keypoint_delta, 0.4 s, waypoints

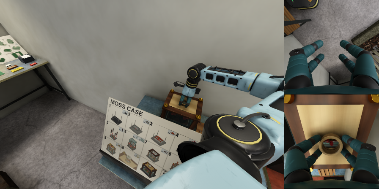R 267 495 447, 0 100 1, 45 -1 89, 45, tips 19 -31 130, 19 30 131, -19 30 131, -19 -31 130. L -552 402 -22, 0 100 0, -84 0 -55, 36, tips 19 26 131, 19 -26 131, -19 -26 131, -19 26 131. Base. Head -39 44. Camera 699, 0 70 72, 100 0 0

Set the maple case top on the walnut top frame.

R465460494496499488504499511t500495501i500507500m500505500r500494501 L500500500505499503497499498t500500500i500500500m500500500r500500500 B500500500
